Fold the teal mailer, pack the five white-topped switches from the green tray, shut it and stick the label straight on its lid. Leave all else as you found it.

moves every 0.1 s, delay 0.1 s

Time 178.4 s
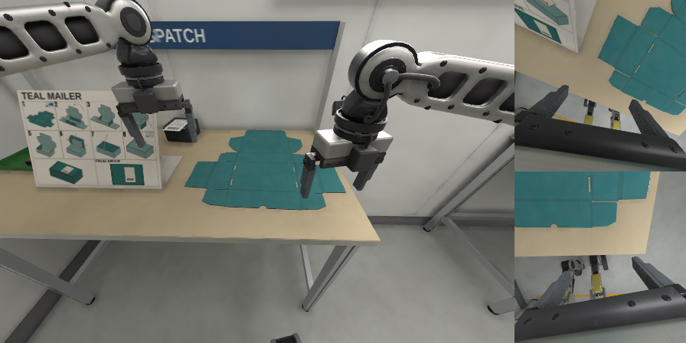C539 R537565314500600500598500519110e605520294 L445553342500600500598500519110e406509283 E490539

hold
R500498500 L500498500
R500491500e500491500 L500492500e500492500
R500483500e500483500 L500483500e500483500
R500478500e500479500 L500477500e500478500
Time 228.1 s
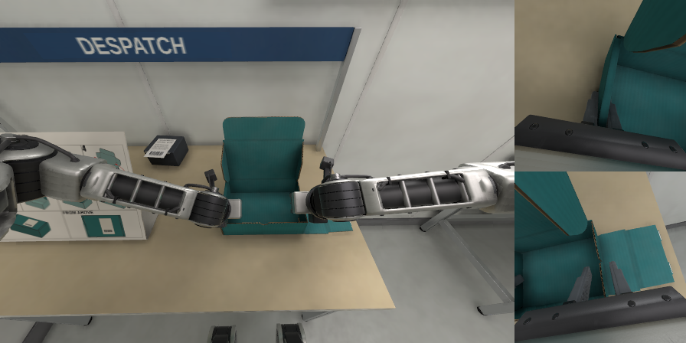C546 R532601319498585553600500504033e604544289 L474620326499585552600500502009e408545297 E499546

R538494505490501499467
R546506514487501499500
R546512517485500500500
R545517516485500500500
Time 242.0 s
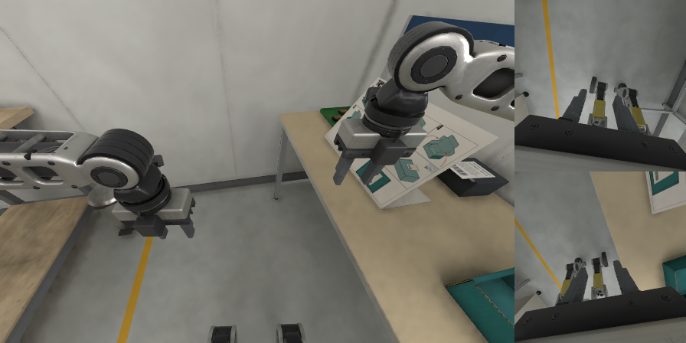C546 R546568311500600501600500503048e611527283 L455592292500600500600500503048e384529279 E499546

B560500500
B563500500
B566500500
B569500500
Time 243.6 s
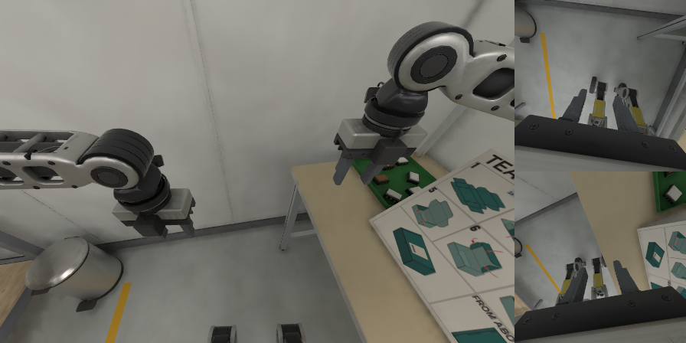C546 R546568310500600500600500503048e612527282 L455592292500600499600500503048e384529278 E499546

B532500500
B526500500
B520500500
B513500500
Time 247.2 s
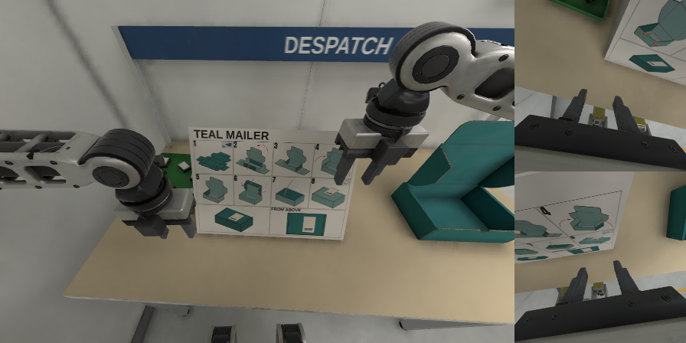C546 R547568310500600500600500503048e612527282 L455592292500600499600500502048e384529279 E499546

R499500500 B505500458
B504500464
L499500500 B503500470
B502500476
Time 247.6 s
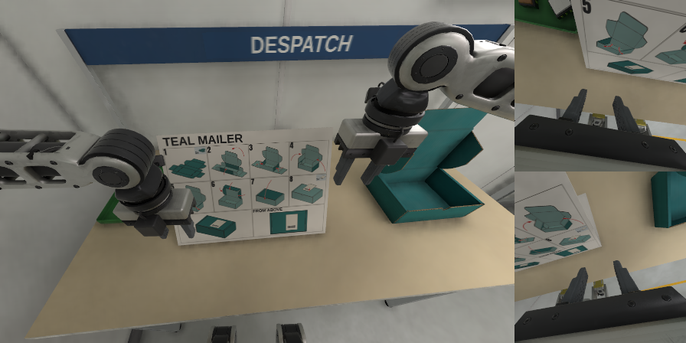C546 R546568310500600500600500503048e611527282 L455592292500600499600500502048e384529278 E499546

B502500483
B501500490
R499500501
hold
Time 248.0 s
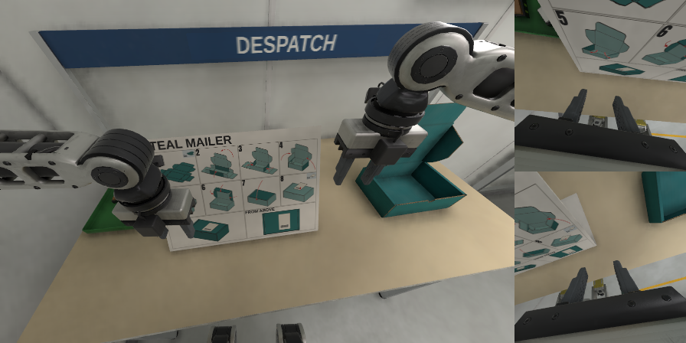C546 R546568310500600500600500503048e611527283 L455592292500600500600500502048e384529278 E499546

hold
L500500500
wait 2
E499500
E495500
E492500
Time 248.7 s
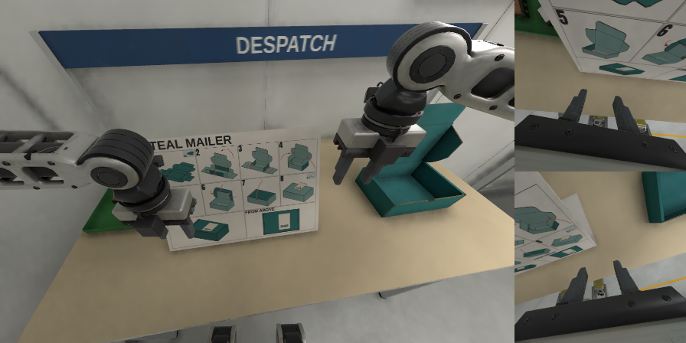C546 R546568311500600500600500503048e611527283 L454592292500600500600500503048e384529278 E498546

E492500
hold
hold
hold
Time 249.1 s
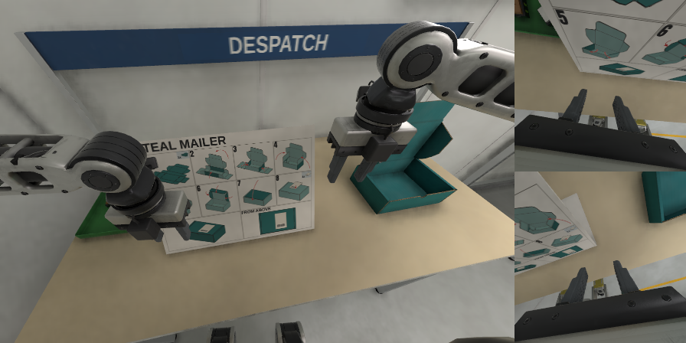C546 R544568312500600500600500506048e610527287 L453592291500600500600500506048e383529275 E497546

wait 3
R525500485 L476501508500499500500
R550500470 L451501516500498500500
R558499463 L443501517500497500500
R554500466 L444502520500497500500
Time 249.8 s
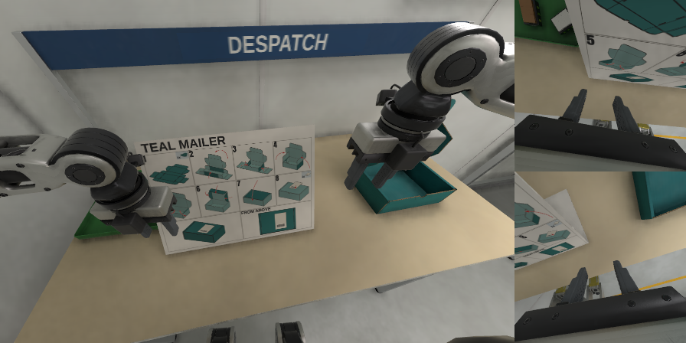C546 R558568304500600500600500506048e622528267 L439592295501600500600499508048e374530260 E497546

R533501480 L445503526500494500500
R511500493 L448505530500489501500
L451507535500484501500
L455508539500480501500e501499507
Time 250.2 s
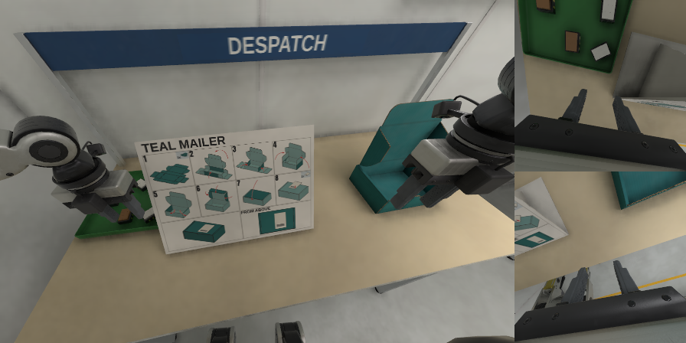C546 R569568297500600500600500506048e626529255 L416594307501600499598499521048e371531251 E497546

L458508542500479501500e504499516
L460509544501478501500e508501522
L465510548501475500500e512503529
L473512551501472500500e518504539
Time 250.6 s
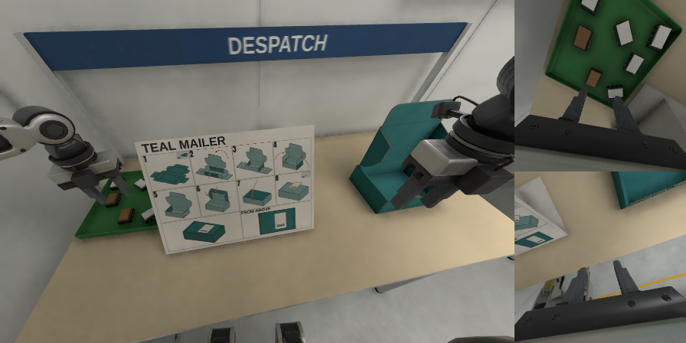C546 R569568297500600500600500506048e626529255 L397598326501600499586500552048e375531261 E497546

L490514551500467501500e525506545
L505517548500466501500e529509543
L510522535501476501500e525510532
L508525520501488501500
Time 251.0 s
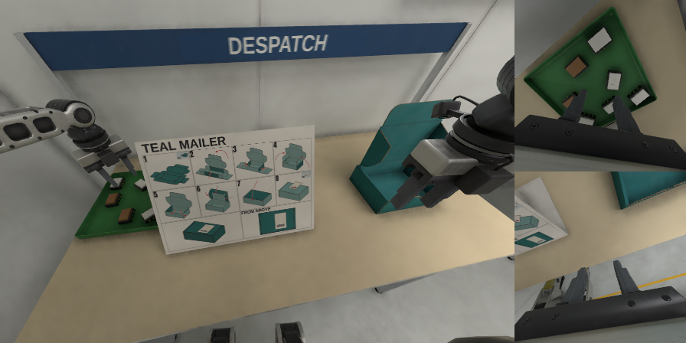C546 R569568297500600500600500506048e626529255 L394605346501600499553500585048e386534278 E497546

L504517509
hold
hold
hold
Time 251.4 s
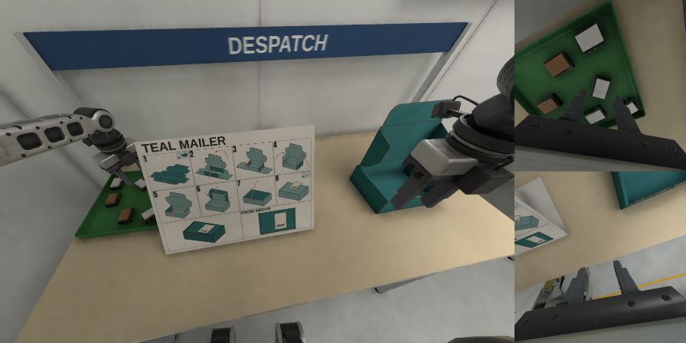C546 R569568297500600500600500506048e626529255 L395611350500600500548500588048e388537281 E497546

hold
hold
R500500501
R501500501
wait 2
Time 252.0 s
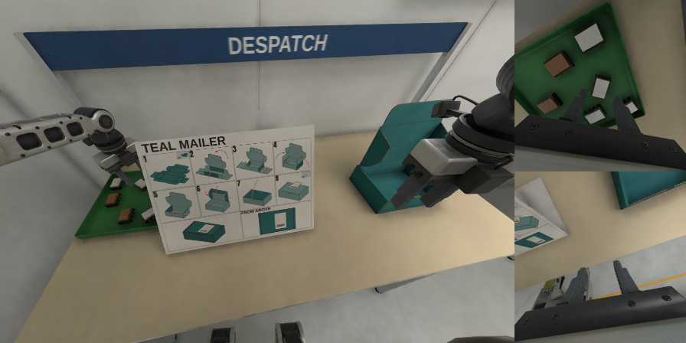C546 R569568297500600500600500506048e626529255 L395611350500600500548500588048e388537281 E497546

hold
L498513502
L496525503500501500500
L498524502
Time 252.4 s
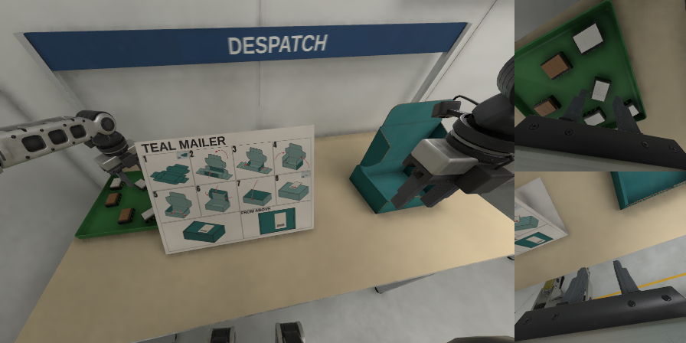C546 R569568297500600500600500506048e626529255 L394616351500600500548500588048e390540282 E497546

L499516500
L500508500
L500503500
hold
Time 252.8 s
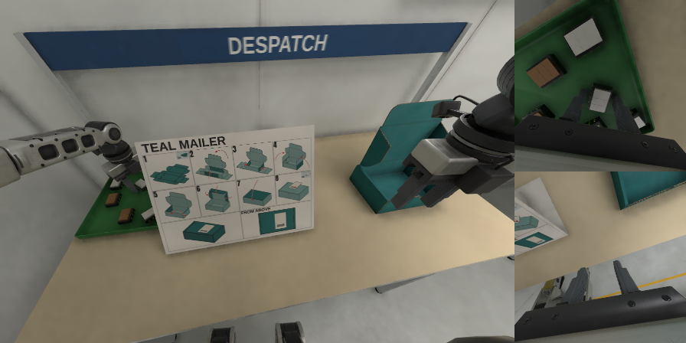C546 R569568297500600500600500506048e626529255 L394621351500600500548500587048e391542283 E497546

L500500500500500500472
hold
hold
hold
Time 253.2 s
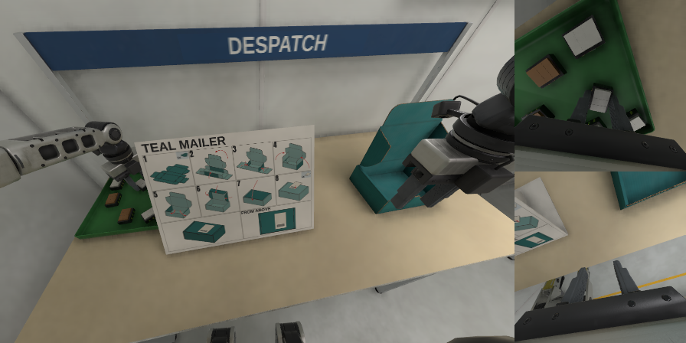C546 R569568297500600500600500506048e626529255 L394621351500600500548500587033e391542283 E497546

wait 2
L502473494
L504449485500501500500
L507455469500504500500
L512475453499506500500e471484461
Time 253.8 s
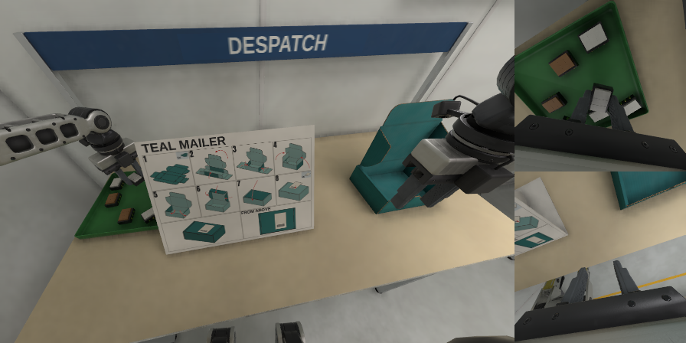C546 R569568297500600500600500506048e626529255 L396605344500600501551500586033e382535274 E497546

L514486443499507500500e472488455
L516489437499507499500e475493452
R500500500 L518490434499507499500e479496451
L519489435499507499500
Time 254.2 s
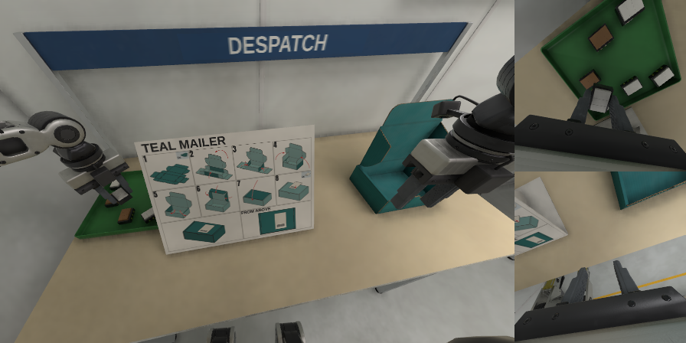C546 R569568297500600500600500506048e626529255 L403600317500600501560500580033e372531253 E497546

L528492442499508500500
L542495451499510500500
L554499466499511500500
L562503483499511500500
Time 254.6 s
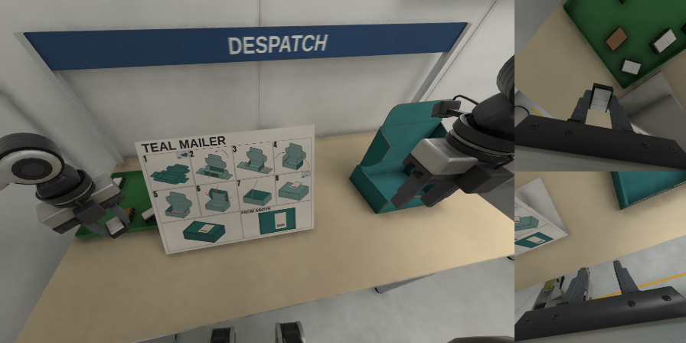C546 R569568297500600500600500506048e626529255 L420597296500600501570500571033e370531246 E497546

L567506494499511499500e519500559
L568506498500511499500e529501565
L567506499500510499500e538504565
L567507499500510499500e547507562
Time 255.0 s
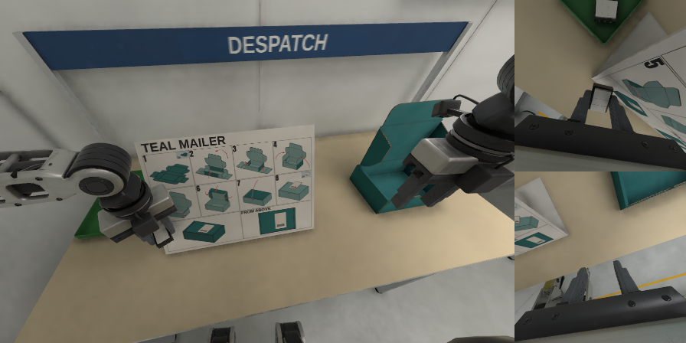C546 R569568297500600500600500506048e626529255 L450600295500600500581501559033e382532274 E497546

L568506500500510499500e555509557
L568506500500510499500e561507550
L568507500500510499500
L568506500500511499500
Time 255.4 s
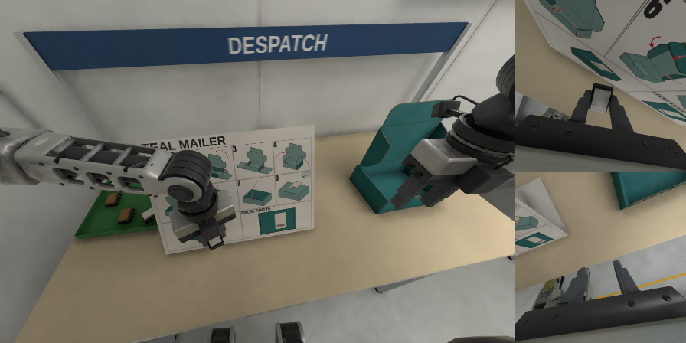C546 R569568297500600500600500506048e626529255 L480603295500600500589501545033e409536296 E497546

L568506500500511499500
L567506500501510500500
L567507500501510500500e567506509
L568507500500510499500e565505502
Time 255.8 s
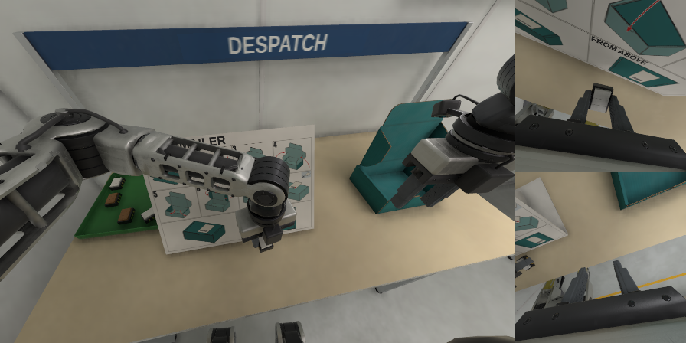C546 R569568297500600500600500506048e626529255 L509606294499600500595501531033e439540304 E497546

L561515500500509499500
L550527501500508499500
L531533501501505499500
L512531501501502499500
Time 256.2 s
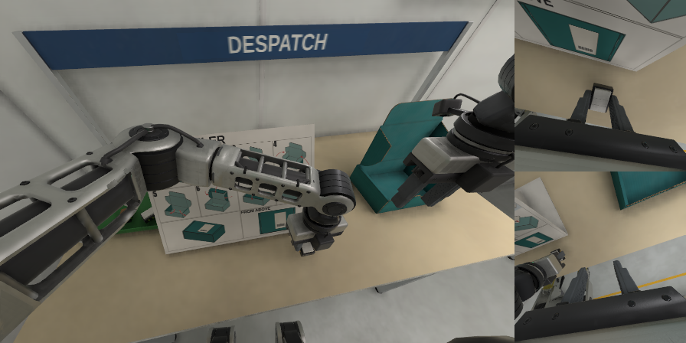C546 R569568297500600500600500506048e626529255 L531616294499600500598501520033e461546301 E497546

L501520502
L499508501500500499512
L499502501500500500500
hold
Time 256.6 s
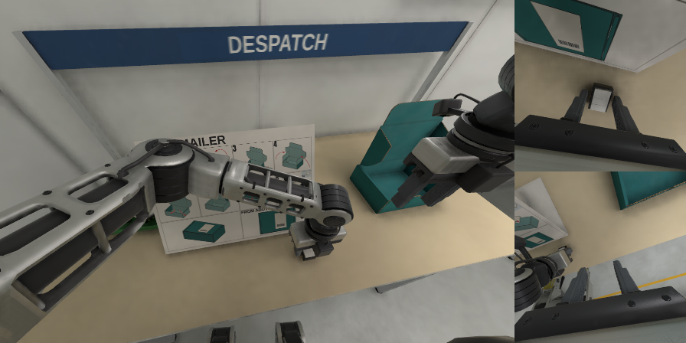C546 R569568297500600500600500506048e626529255 L531621294500600500598500519045e461549300 E497546

hold
L496473498
R497503500500499500500 L488450496e486472509
R482516499500498500500 L469460489e470476510
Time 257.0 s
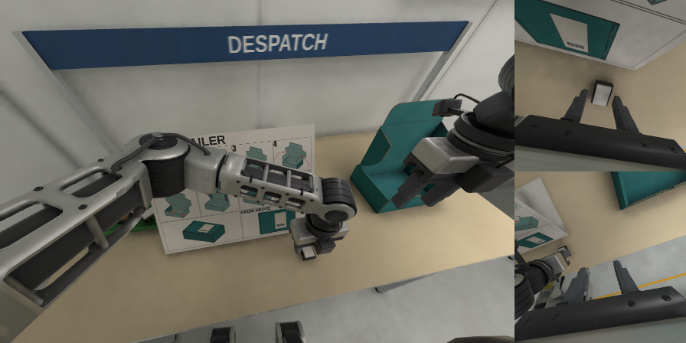C546 R569569297500600500600500507048e626529255 L529610294500600500598500519045e458544302 E497546

R466532498500497500500 L450481482e455487508
R458539498500496500500 L440493480499499500500e445492505
R458539498500496500500 L438498479
R459538498500496500500 L437500478
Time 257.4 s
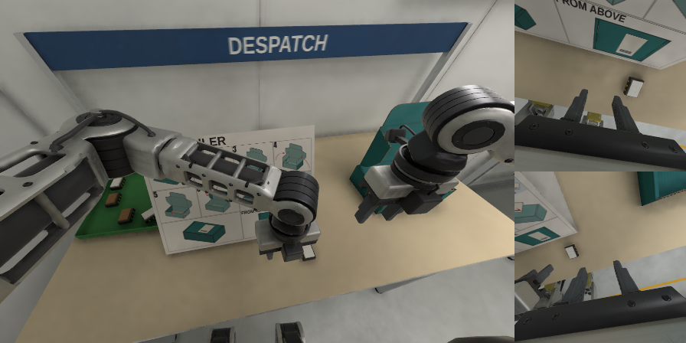C546 R553584296501600499599499512048e620533271 L505605285501600500598499520045e436539304 E497546

R459538498501496501500e472518541 L437500479500499501500
R459539497501496501500e470520538 L436500485
R462539497500496500500 L435500493
R474537499500497500500 L435500503
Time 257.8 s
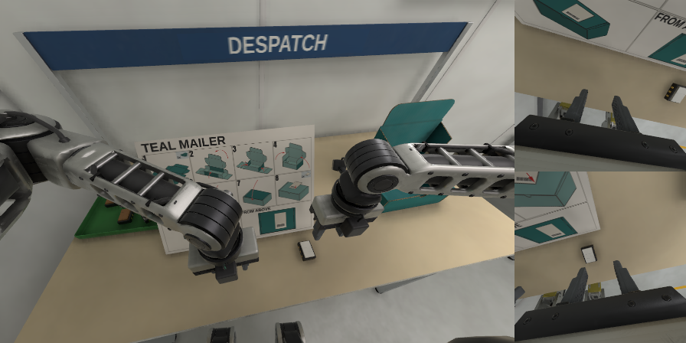C546 R535602295501600500598499518048e606543289 L477605279501600500598499521045e408537296 E497546

R487531500 L436499512e432484452
R496518499 L438499518500499501500
L439500522
L439500524
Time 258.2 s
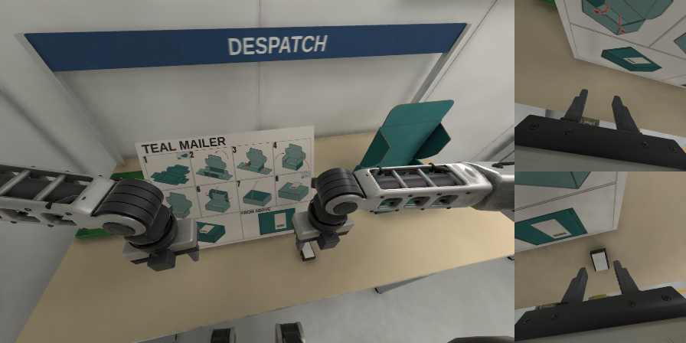C546 R531611294500600500598500519048e603548291 L450605286501600500598499522045e381532272 E497546

L440499525
L441500525500499501500
L442500528
L449499537
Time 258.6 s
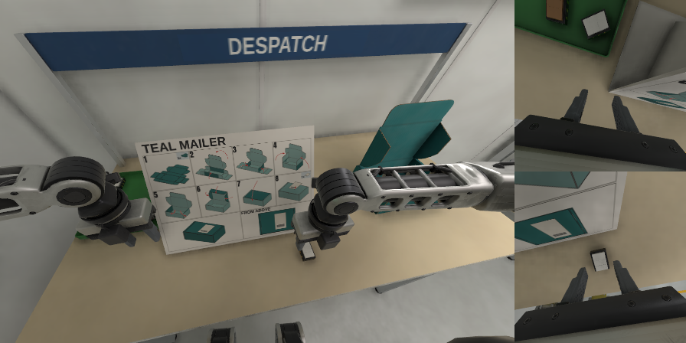C546 R531611295500600500598500519048e603548291 L423605298500600500597499523045e371531251 E497546

L459499547500500500503
Re500501500 L474500556e510495530
L487500561500500501500e518496545
L495500564e523498548
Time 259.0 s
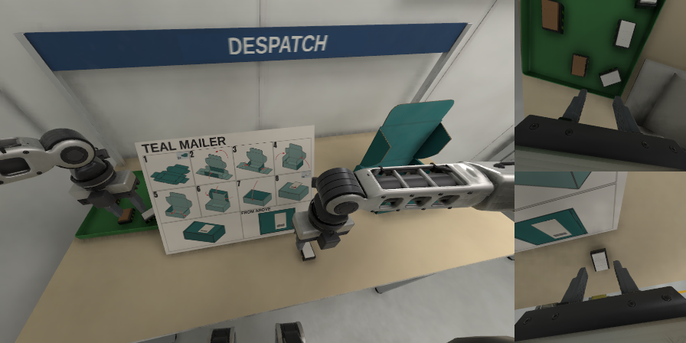C546 R531610295500600500598500519048e603548291 L410604321501600500597500523048e375529261 E497546

L499502562e527502547
L501512548e525505538
L502521531e520509526
L501516515e511508513
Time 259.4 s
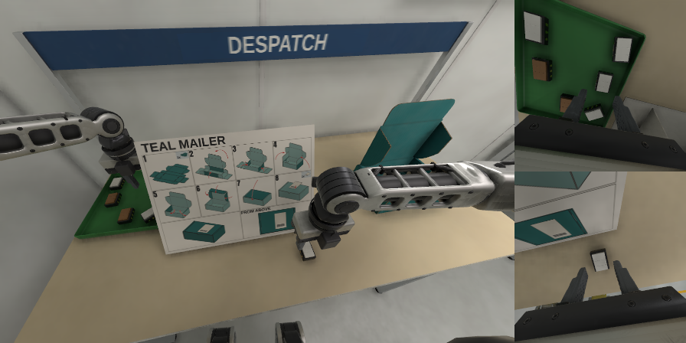C546 R531610295500600500598500519048e603548291 L410609342500600499597500523048e385531278 E497546

R500500500
hold
hold
R500515500 L502513499500499500500
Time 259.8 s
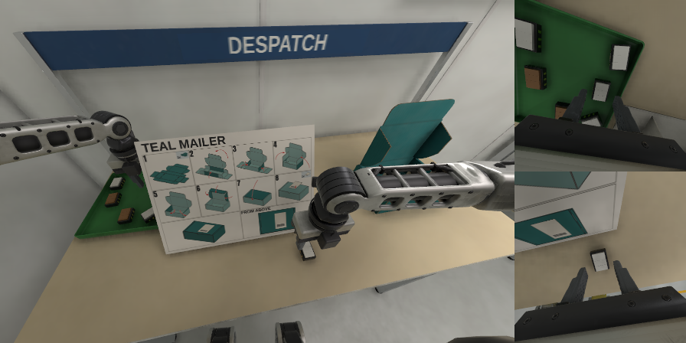C546 R531610295500600500598500519048e603548291 L410610343500600500597500523048e386532279 E497546

R500528499 L503525498500498500500
R500526499 L502525498
R500517500 L500516499
R500508500 L500508500
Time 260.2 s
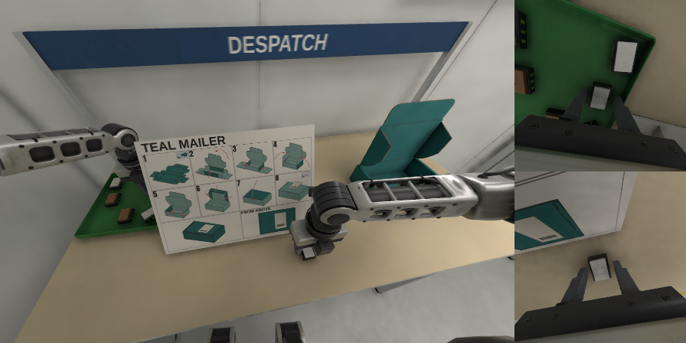C546 R531621294500600500598500519048e602553289 L410620342500600500597500524048e387537280 E497546

hold
hold
R500500500500500500472 L500500500500500500472
hold
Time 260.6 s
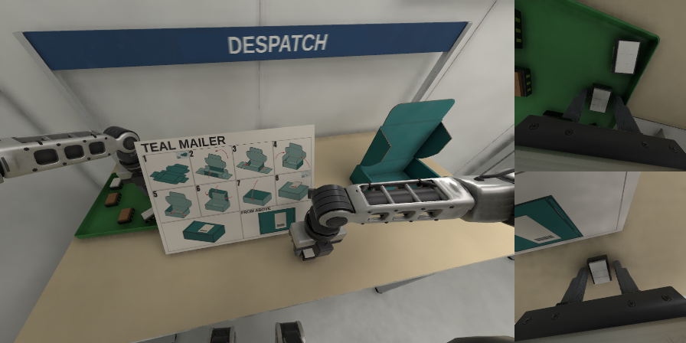C546 R531621294500600500598500519046e602553289 L411620343500600500597500524048e388537280 E497546

hold
hold
hold
hold
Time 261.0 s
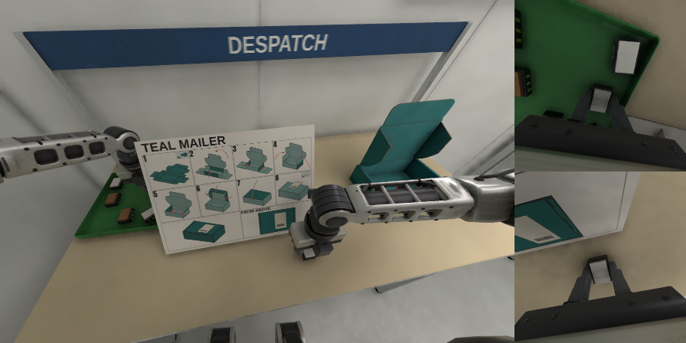C546 R531621294500600500598500519033e602553289 L411620343500600500597500524033e388537280 E497546

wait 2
R503473503 L500474493
R509449508e513471499 L501451483
R525455519 L502460462
R539473533 L503484443
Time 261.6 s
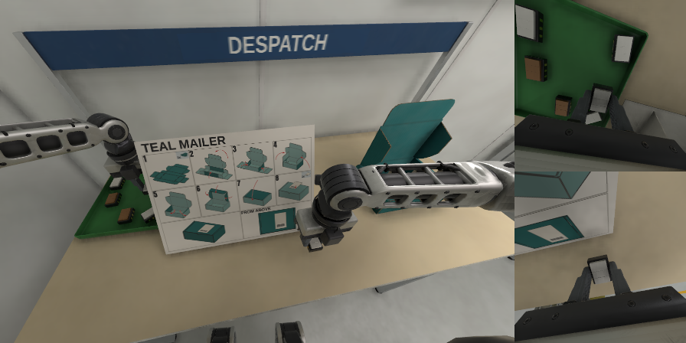C546 R537606299500600500598500519033e608544287 L411607334500600501597500524033e381531272 E497546

R547483541 L506497435499501500500
R549487542 L512500434
R549490541 L526501440
R549491541 L540502448e496498491
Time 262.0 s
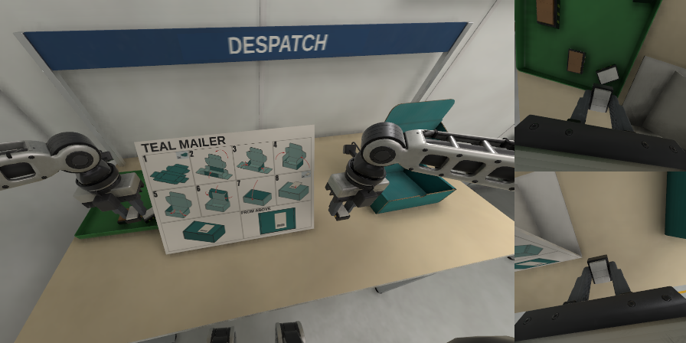C546 R558600317500600500598500519033e617538276 L418606307500600501597500523033e372531254 E497546

R551492539 L552502459499501500500e504498514
R554493534 L559501469e514501534
R559496525 L562502473e522502547
R562499517 L563501474500501499500
